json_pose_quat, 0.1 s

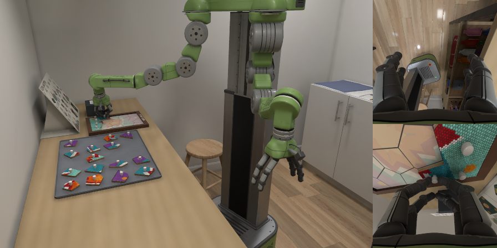R 391 -668 44, -27 -42 -87, 85 -53 0, 8, tips 18 -12 147, 18 13 147, -18 8 145, -18 -7 145. L 336 464 97, 0 0 -100, 93 -36 0, 126, tips 18 74 147, 18 -74 147, -18 -74 147, -18 74 147. Base. Camera 1062 881 601, -60 -71 -37, -76 65 -1
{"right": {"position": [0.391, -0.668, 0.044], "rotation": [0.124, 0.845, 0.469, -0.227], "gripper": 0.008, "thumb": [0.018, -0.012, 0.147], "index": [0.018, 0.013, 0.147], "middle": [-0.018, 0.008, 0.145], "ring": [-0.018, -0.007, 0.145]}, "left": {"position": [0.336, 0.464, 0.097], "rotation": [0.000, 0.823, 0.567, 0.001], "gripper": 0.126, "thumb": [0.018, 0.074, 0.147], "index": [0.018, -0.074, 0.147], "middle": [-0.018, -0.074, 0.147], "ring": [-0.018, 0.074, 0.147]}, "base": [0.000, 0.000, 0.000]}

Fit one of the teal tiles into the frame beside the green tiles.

{"right": {"position": [0.391, -0.667, 0.043], "gripper": 0.011, "thumb": [0.018, -0.014, 0.147], "index": [0.018, 0.014, 0.147], "middle": [-0.018, 0.010, 0.145], "ring": [-0.018, -0.009, 0.145]}, "left": {"rotation": [0.001, 0.823, 0.567, 0.000]}}
